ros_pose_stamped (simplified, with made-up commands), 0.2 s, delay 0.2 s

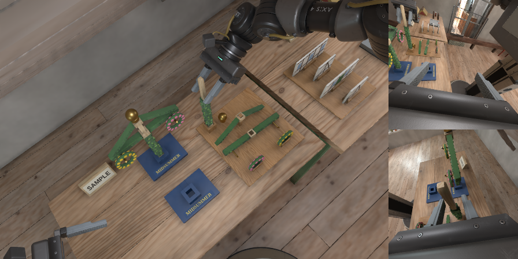R 644 -171 962, -11 78 -62, 99 14 1, 40. L 401 184 1038, -17 -90 -40, -98 15 9, 110. Base. Camera 276 -25 1594, 42 -11 -90, -51 -85 -13
right_pose: {position: {x: 0.6445, y: -0.1714, z: 0.9617}, orientation: {x: -0.590, y: -0.679, z: -0.289, w: 0.328}}
right_gripper: {position: 0.0397}
left_pose: {position: {x: 0.4008, y: 0.1837, z: 1.0384}, orientation: {x: 0.566, y: -0.618, z: 0.325, w: 0.438}}
left_gripper: {position: 0.1100}
base: {forward: 0.0000, left: 0.0000, turn_left: 0.000}

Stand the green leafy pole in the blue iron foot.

right_pose: {position: {x: 0.6445, y: -0.1716, z: 0.9618}, orientation: {x: -0.590, y: -0.679, z: -0.289, w: 0.328}}
right_gripper: {position: 0.0021}
left_pose: {position: {x: 0.4007, y: 0.1835, z: 1.0386}, orientation: {x: 0.566, y: -0.618, z: 0.325, w: 0.438}}
base: {forward: 0.0001, left: 0.0000, turn_left: 0.000}
